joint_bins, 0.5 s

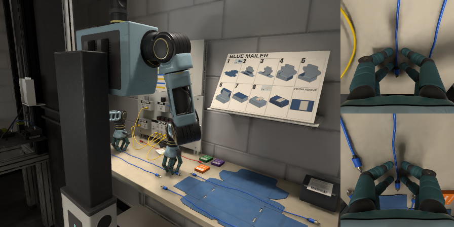R joints 7 11 -51 84 12 -80 51, 319 -47 15, 0 0 -100, 100 -3 0, 14, tips 19 -15 131, 19 15 131, -19 15 131, -19 -16 131. L joints -11 2 22 91 7 -81 -23, 315 374 15, 0 0 -100, -100 2 0, 15, tips 19 15 131, 19 -16 131, -19 -15 131, -19 16 131. Torso joints 934. Base. Camera -450 -675 520, 75 63 -21, 65 -76 2

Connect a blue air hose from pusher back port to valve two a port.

129 126 128 124 127 130 129 0 128 142 122 128 109 119 128 109 119 128 148 119 130 127 128 126 126 129 132 0 128 115 122 128 147 119 128 148 119 128 108 119 128 128 128 128
